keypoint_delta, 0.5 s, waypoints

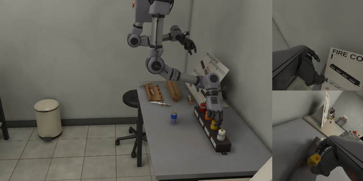R 434 737 1225, 0 100 0, 9 0 -100, 44, tips 15 17 124, 23 76 126, 5 76 125, -11 40 66, -27 38 59. L 438 573 1960, 38 88 -27, -58 0 -81, 28, tips 15 -17 125, 23 -76 126, 5 -43 74, -11 -40 66, -27 -38 59. Base. Camera 826, 1 42 91, 100 -1 0

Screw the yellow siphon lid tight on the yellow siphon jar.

R500500500501501483498501516t500508500i498489500m500491500r500500500l500500500 L500500500502500504497500496t500500500i500500500m500500499r500500500l500500500 B500500500
